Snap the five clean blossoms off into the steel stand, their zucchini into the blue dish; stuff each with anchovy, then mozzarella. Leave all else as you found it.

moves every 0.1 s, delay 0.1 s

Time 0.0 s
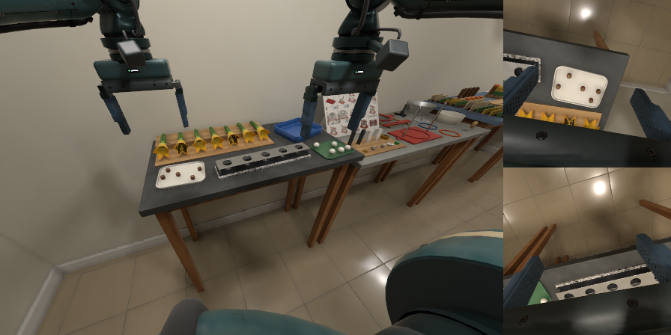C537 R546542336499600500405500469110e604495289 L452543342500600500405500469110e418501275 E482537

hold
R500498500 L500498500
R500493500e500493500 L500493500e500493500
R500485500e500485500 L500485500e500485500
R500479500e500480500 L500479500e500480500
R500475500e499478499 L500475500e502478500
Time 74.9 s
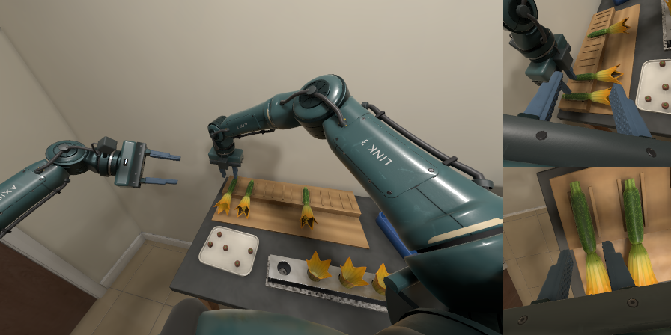C537 R483610380503599517598500480036e535528326 L454575346589537528498564423056e386568259 E482537

R501524504500499500500e504524505
R501527504e501528505
R500526504e498526503
R500521503e498519501
R500514502501499500500e499513501
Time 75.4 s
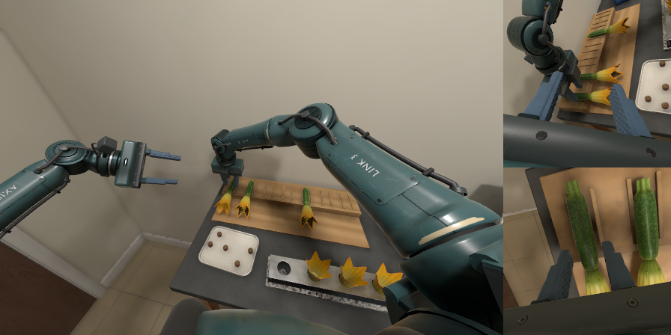C537 R483623382504599516598500480036e535541328 L454575346589537528498564423056e386568259 E482537

R500507501e502507500
hold
hold
R500499500500500500494
hold
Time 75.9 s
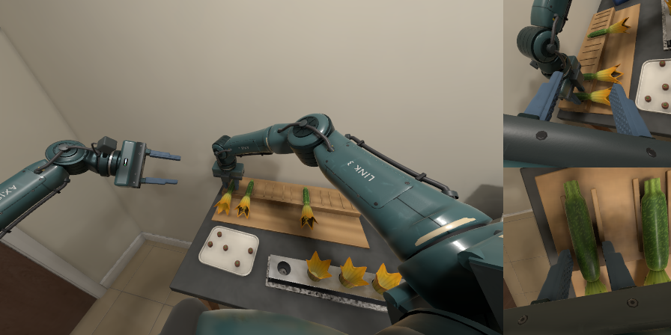C537 R483626382503598517598500481036e535543328 L454575346589537528498564423056e386568259 E482537

R500500500500500500494
hold
R500500500500500500494
hold
R500500500500500500494
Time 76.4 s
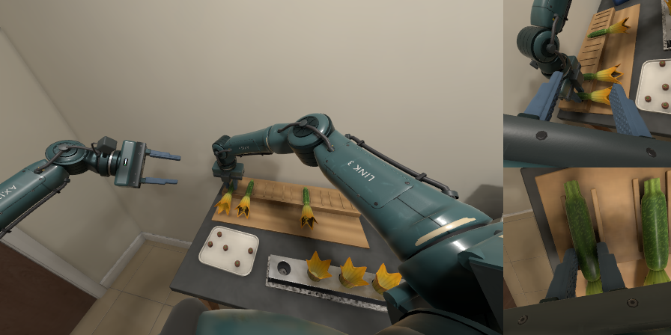C537 R483626382503598517598500481023e535543328 L454575346589537528498564423056e386568259 E482537

hold
R500500500500500500494
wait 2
R500493499
R500485498e508494502
R502475495498502503500
R505470491496503506500 L501500500
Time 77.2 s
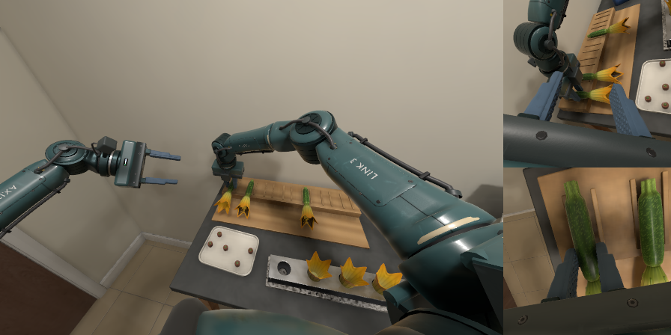C537 R484621381503599517598500481022e539540329 L454575346589537528498564423056e386568259 E482537

R510475488494504510500 L504500499
R514484484492506514500 L509500498
R519488480489508519500 L518500496
R522487477487509522500 L527500494
R524485476486510524500 L535500492
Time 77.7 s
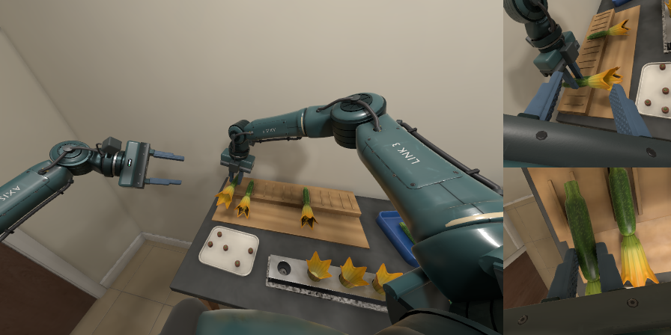C537 R492610372474597501591525466022e566534330 L461575344589537528498564423056e386568259 E482537

R524484476485510524500 L541500491
R524485476485510524500 L544500491
R525485477485510524500 L545500490
R525484478486510524500 L544500490
R524484479486510523500 L543500490e510494515
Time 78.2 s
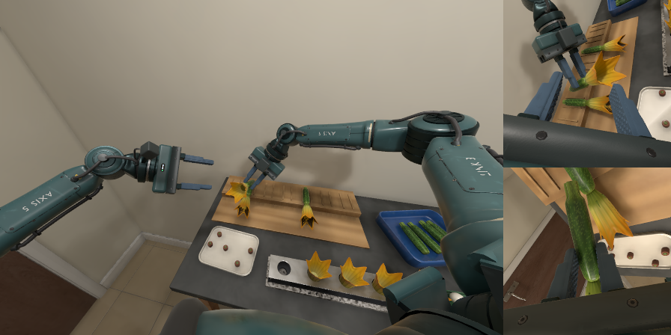C537 R505602360436576488567547443022e599543319 L483575339589537528498564423056e391568265 E482537

R520486482488508520500 L537500492
R516489487491506516500 L529500494
R511493491494504510500 L519500496
R507495495496503506500 L511501497
R503498498 L505500498
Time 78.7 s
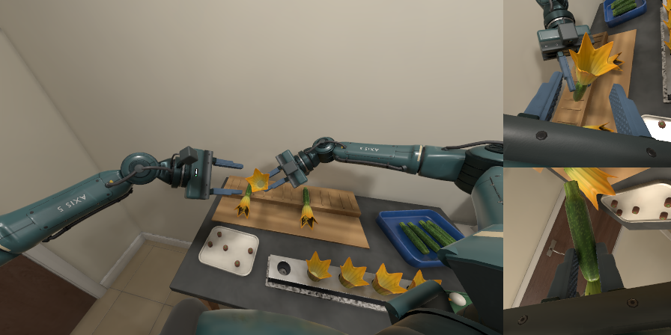C537 R514596352415551486544553427022e612549308 L499575336589537528498564423056e395566271 E482537

hold
R500500500
hold
L500501501499500500500
L505502502
L513503503498501499500
